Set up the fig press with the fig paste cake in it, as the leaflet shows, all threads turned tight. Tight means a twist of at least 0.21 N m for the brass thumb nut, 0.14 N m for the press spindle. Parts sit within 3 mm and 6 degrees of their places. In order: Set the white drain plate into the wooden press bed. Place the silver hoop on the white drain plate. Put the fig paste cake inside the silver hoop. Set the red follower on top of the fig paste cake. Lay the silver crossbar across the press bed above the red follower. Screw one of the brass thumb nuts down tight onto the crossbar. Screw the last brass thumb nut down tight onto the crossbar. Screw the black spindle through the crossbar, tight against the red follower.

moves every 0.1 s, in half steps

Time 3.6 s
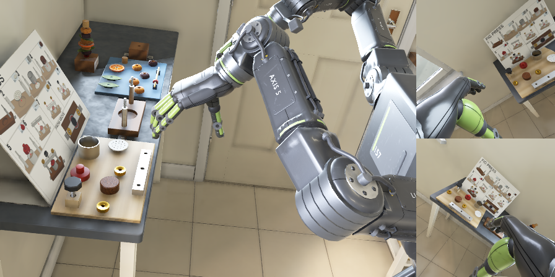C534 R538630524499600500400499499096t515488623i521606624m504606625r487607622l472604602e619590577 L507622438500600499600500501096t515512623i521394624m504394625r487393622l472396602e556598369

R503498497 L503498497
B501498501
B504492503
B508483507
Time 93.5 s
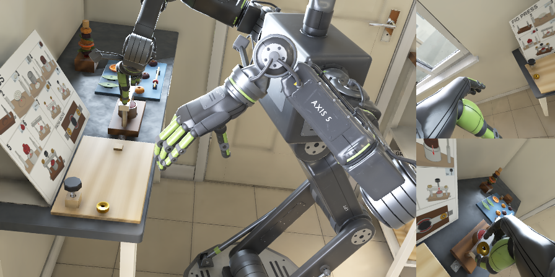C534 R461672549500600501473499596021t516522624i515572625m506543571r490541561l478540555e485599593 L509622419500600500597500525096t515512623i521394624m504394625r487393622l472396602e590614396

R502498502500390498500m500500502
R502498502500390498500m500500502
R502500504500390498500t499500500r500500502l501500502
R502500504500390498500r500501502l501499503e540502595
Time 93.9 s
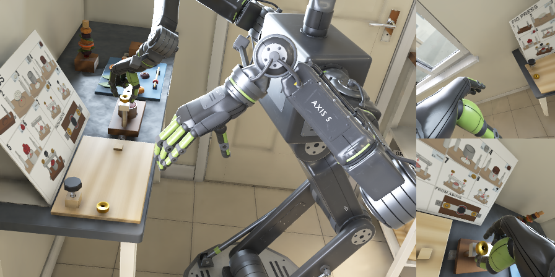C534 R461672549500600501410500544021t516521624i515572625m506543573r490539564l478540557e491596609 L509622419500600500597500525096t515512623i521394624m504394625r487393622l472396602e590614396

R502500502498392498500m500501501l500500502
R502500502498394498500l500500501
R502500502500398498500e551518580
R502498502498412500500
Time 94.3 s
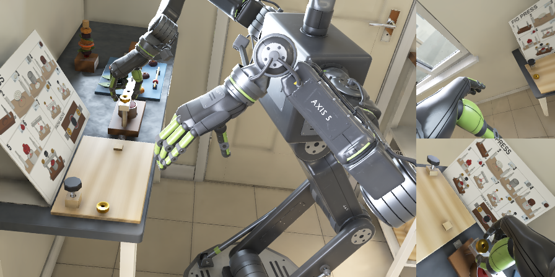C534 R462672549500600501410500457022t515521624i515572625m506544574r490540566l479539559e501599629 L509622419500600500597500525096t515512623i521394624m504394625r487393622l472396602e590614396

R500498502498428498500
R500500502500434498500
R500498502498448500500e511500509
R498498502498474500500
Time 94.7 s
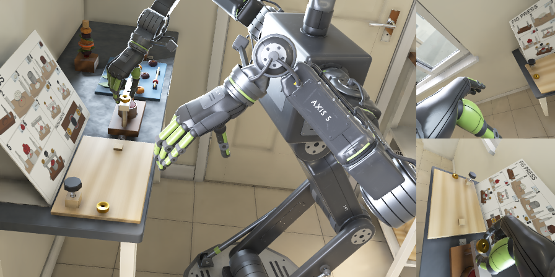C534 R461672549500600500436500423022t515521624i515572625m506544574r490540566l479539559e506600634 L509622419500600500597500525096t515512623i521394624m504394625r487393622l472396602e590614396

R500498502
hold
hold
Rt500505500i500495500
R502498502500502500500e500508504
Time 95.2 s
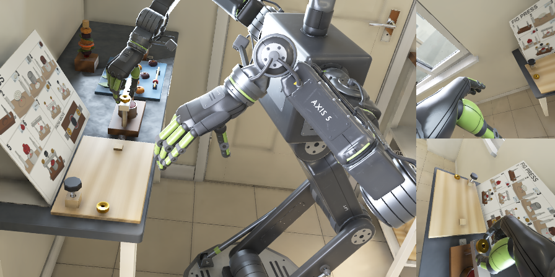C534 R461672549500600500436500423018t515524624i515570626m506544574r490540566l479539559e506600634 L509622419500600500597500525096t515512623i521394624m504394625r487393622l472396602e590614396

R502498502500506500500i500495500e498514502
R502498500500514500500t500504500i500495500e498510502
R502498502500534500500t500504500i500497500
R502498502500556502500t501503499i500496499
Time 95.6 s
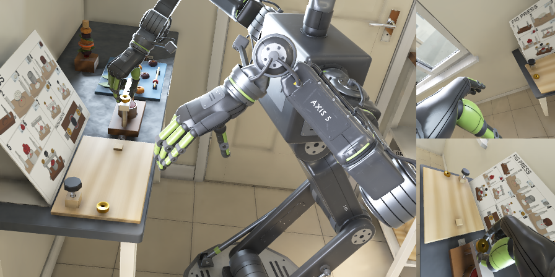C534 R461672549500600500423500437014t514527624i515568626m506544574r490540566l479539559e505602635 L509622419500600500597500525096t515512623i521394624m504394625r487393622l472396602e590614396

R500498500500578502500t502507498i501491497m500500498r500500498l500500498e470522475
R500498500500596502500t503511497i502487496m500500497r500500497e452528452
R500496500500606502500t503512497m500500497l501500497
R500496498500612504500t503513497i501489497m500500497r500500497
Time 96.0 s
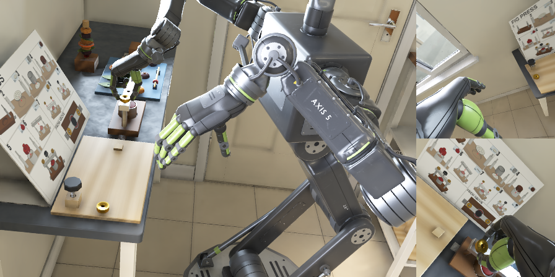C534 R462672549501600500400501494013t514526624i516565625m506544571r490540563l479539557e497605625 L509622419500600500597500525096t515512623i521394624m504394625r487393622l472396602e590614396

R498496498500614504500m500500497r500500497l501501498e444476392
R498494498500614502500i501491498m500500497l500500498
R496494500502614502500t505514497m500500497r500500497l500500498e465480397
R496494500502614502500e477466400
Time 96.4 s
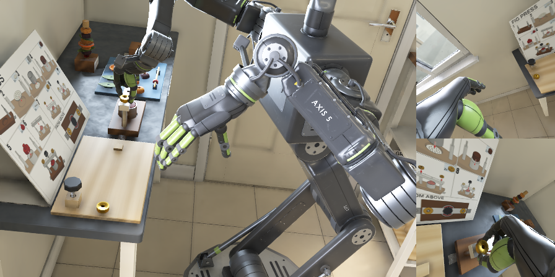C534 R462672549500600500438500578014t511525624i516564625m506544567r491540560l479540554e487602603 L509622419500600500597500525096t515512623i521394624m504394625r487393622l472396602e590614396

R496494500502616504500t507514497m500500497r499500497l500501498
R494494501500616504500
R494494503498614502500t508514497i501491497m500500497r500501498l500501498
R494494503498614502500
